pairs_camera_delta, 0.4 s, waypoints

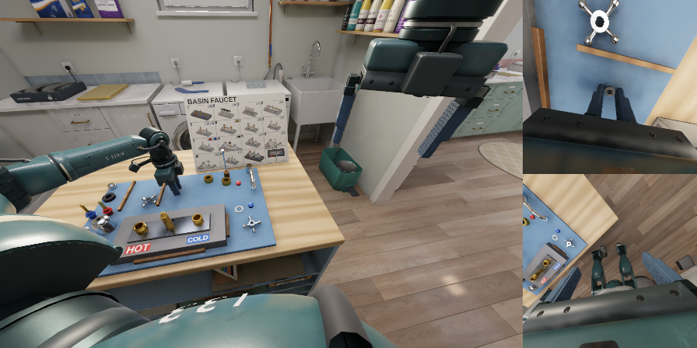R 180 -50 264, 0 75 66, 94 22 -25, 110. L -311 57 643, 0 76 66, -19 -64 74, 21. Base. Camera 492, 0 -76 -66

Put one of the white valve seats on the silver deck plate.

R: position x=+0 y=+0 z=+0 | L: position x=+0 y=-5 z=-5 rotation rx=-0.5 ry=+0.0 rz=+0.4 grip=-8 | base forward=-1 left=+0 turn_left=+0.0
